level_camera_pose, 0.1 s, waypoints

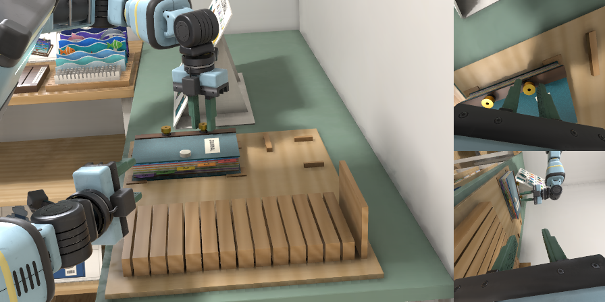R -176 484 1065, 31 8 95, -9 -99 11, 45. L -80 563 1514, 1 100 -1, 85 -1 -52, 28. Base. Camera 628, -2 38 92, 100 5 0
R456621516531508595491401511045 L480641628501600499585499448028 B500500500

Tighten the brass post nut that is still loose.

R456621516532508594491401511045 L480641628500600500594500534028
